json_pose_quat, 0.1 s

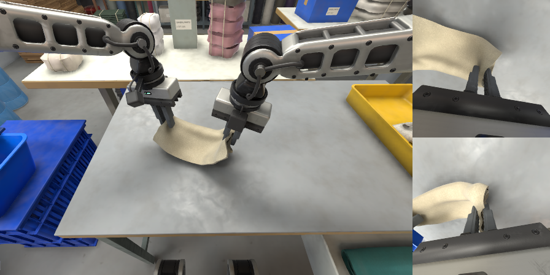R 411 -60 824, 5 14 -99, -33 -93 -15, 10. L 468 106 825, -5 -14 -99, 33 93 -15, 13. Base. Head 0 49. Camera 118 0 1160, 66 0 -75, 0 -100 0
{"right": {"position": [0.411, -0.060, 0.824], "rotation": [0.074, -0.983, 0.170, -0.014], "gripper": 0.010}, "left": {"position": [0.468, 0.106, 0.825], "rotation": [0.011, -0.167, -0.983, 0.075], "gripper": 0.013}, "base": [0.000, 0.000, 0.000], "head": [0.000, 0.850]}

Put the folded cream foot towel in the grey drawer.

{"right": {"position": [0.404, -0.053, 0.834], "rotation": [0.070, -0.968, 0.242, -0.017], "gripper": 0.006}, "left": {"position": [0.485, 0.103, 0.835], "rotation": [0.015, -0.240, -0.968, 0.072], "gripper": 0.007}, "head": [0.000, 0.848]}
